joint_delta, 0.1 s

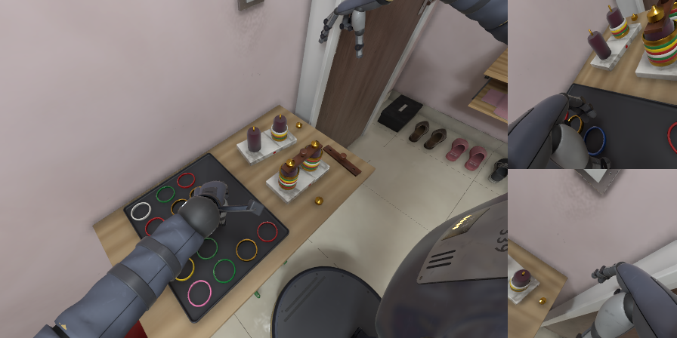R joints 61 69 -43 110 -114 82 -147, 540 -360 323, 0 0 -100, 100 0 0, 96, tips 15 -12 123, 24 105 124, 6 106 125, -10 40 66, -22 39 60. L joints 71 50 -101 115 37 -43 51, 479 124 78, 0 -2 -100, -82 57 -1, 64, tips 15 -7 124, 24 -86 125, 6 -86 125, -10 -40 66, -21 -39 59. Torso joints 751. Base. Camera 209 222 645, 45 -35 -82, -65 -76 -3

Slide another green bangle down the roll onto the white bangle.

R500500500500499500500500t500500500i500500500m499500500r500500500l501500500 L481583484521485552464501t500500500i500500500m500500500r500500500l500500499 B500500500
